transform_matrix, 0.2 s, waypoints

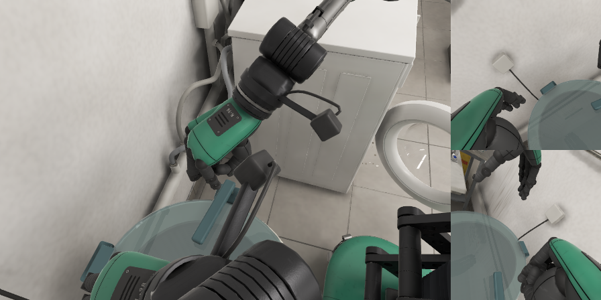R 518 85 1048, 10 10 -99, 70 70 14, 0, tips 21 44 80, 17 47 124, 6 44 74, -10 40 66, -22 39 60. L 514 269 1101, 0 0 -100, -100 0 0, 96, tips 15 12 123, 21 -106 124, 4 -106 125, -12 -107 122, -28 -104 102. Camera 398 309 1475, 24 -54 -81, -95 -30 -7
right matrix: -0.711 0.696 0.097 0.518 0.703 0.704 0.102 0.085 0.003 0.140 -0.990 1.048; gripper: 0.000; thumb: 0.021 0.044 0.080; index: 0.017 0.047 0.124; middle: 0.006 0.044 0.074; ring: -0.010 0.040 0.066; little: -0.022 0.039 0.060
left matrix: 0.000 -1.000 -0.001 0.514 -1.000 0.000 -0.001 0.269 0.001 0.001 -1.000 1.101; gripper: 0.096; thumb: 0.015 0.012 0.123; index: 0.021 -0.106 0.124; middle: 0.004 -0.106 0.125; ring: -0.012 -0.107 0.122; little: -0.028 -0.104 0.102

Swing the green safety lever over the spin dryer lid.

right matrix: -0.712 0.697 0.091 0.514 0.703 0.705 0.100 0.084 0.005 0.135 -0.991 1.052; thumb: 0.022 0.044 0.080; middle: 0.006 0.043 0.075
left matrix: 0.000 -1.000 -0.001 0.515 -1.000 0.000 -0.001 0.269 0.001 0.001 -1.000 1.101
